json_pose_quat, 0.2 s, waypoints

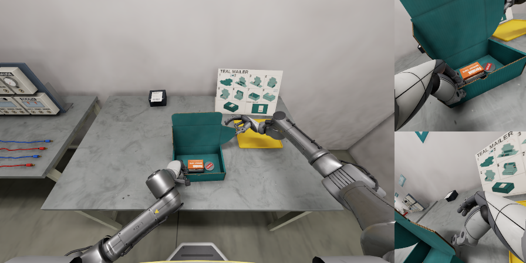R 695 -175 158, -17 91 -37, 98 18 0, 60, tips 12 13 134, 26 89 136, 7 89 135, -11 43 71. L 461 61 69, 2 -26 -97, -100 -4 -1, 0, tips 18 -44 133, 26 -57 134, 7 -57 134, -11 -57 131. Base. Head 0 49. Camera 131 -1 779, 65 0 -76, 0 -100 0
{"right": {"position": [0.695, -0.175, 0.158], "rotation": [0.431, -0.529, -0.637, -0.359], "gripper": 0.060, "thumb": [0.012, 0.013, 0.134], "index": [0.026, 0.089, 0.136], "middle": [0.007, 0.089, 0.135], "ring": [-0.011, 0.043, 0.071]}, "left": {"position": [0.461, 0.061, 0.069], "rotation": [0.087, 0.715, -0.687, 0.100], "gripper": 0.000, "thumb": [0.018, -0.044, 0.133], "index": [0.026, -0.057, 0.134], "middle": [0.007, -0.057, 0.134], "ring": [-0.011, -0.057, 0.131]}, "base": [0.000, 0.000, 0.000], "head": [0.000, 0.856]}

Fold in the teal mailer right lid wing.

{"right": {"position": [0.670, -0.180, 0.156], "rotation": [0.424, -0.538, -0.633, -0.361], "gripper": 0.061, "index": [0.026, 0.090, 0.136]}, "left": {"position": [0.460, 0.062, 0.058], "rotation": [0.088, 0.716, -0.686, 0.096], "thumb": [0.021, -0.076, 0.117], "index": [0.022, -0.041, 0.127], "middle": [0.006, -0.049, 0.130], "ring": [-0.011, -0.053, 0.129]}, "head": [0.002, 0.856]}
